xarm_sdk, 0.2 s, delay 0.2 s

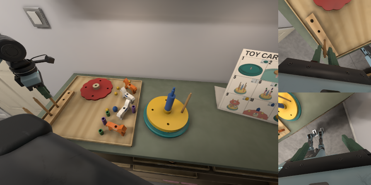R 300 -246 364, 0 0 -100, 0 -100 0, 110. L 334 548 124, 0 0 -100, -49 -87 0, 22. Base. Head 23 46. Camera 176 31 489, 64 27 -72, 39 -92 0
right.set_servo_cartesian([299.9, -246.2, 364.1, -180.0, 0.0, 0.0])
right.set_gripper_position(850)
left.set_servo_cartesian([334.2, 548.0, 123.5, -179.9, 0.1, -29.2])
left.set_gripper_position(169)
base.move(0.0, 0.0, 0.0)
head.move(22.9, 45.9)

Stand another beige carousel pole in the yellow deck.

left.set_servo_cartesian([334.3, 548.0, 123.4, -179.9, 0.1, -29.2])
left.set_gripper_position(0)
